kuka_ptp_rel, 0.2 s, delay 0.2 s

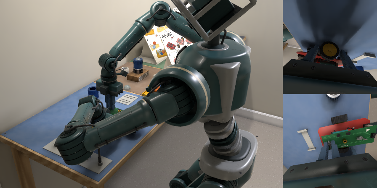R joints 118 -5 -131 86 -53 55 158, 444 36 99, 1 -1 -100, -100 1 -1, 11. L joints 63 52 -82 112 -90 56 143, 400 103 34, 0 -54 -84, 100 0 -1, 70. Torso joints 366. Base. Camera -257 911 745, 47 -75 -47, -85 -52 0

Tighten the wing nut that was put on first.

R: GRIP(37.4)
